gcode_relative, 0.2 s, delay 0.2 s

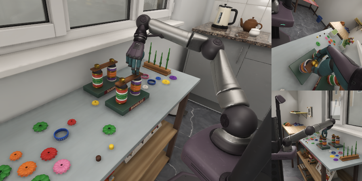R 524 141 162, 0 0 -100, -67 75 0, 24, tips 15 27 125, 24 66 126, 6 66 125, -10 41 66, -21 39 59. Base. Camera -120 596 536, 69 -49 -53, -54 -84 8

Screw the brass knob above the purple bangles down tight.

G91 G1 X0.9 Y-0.4 Z-0.1 A-0.2 B0.1 C-20.3 S6.0
M100 (thumb) 1.7 12.8 -3.3
M100 (index) -0.9 -6.5 -1.0
M100 (middle) 0.0 -5.2 -1.8
M100 (ring) 0.0 -0.2 -3.0
M100 (little) 0.8 0.0 -3.0
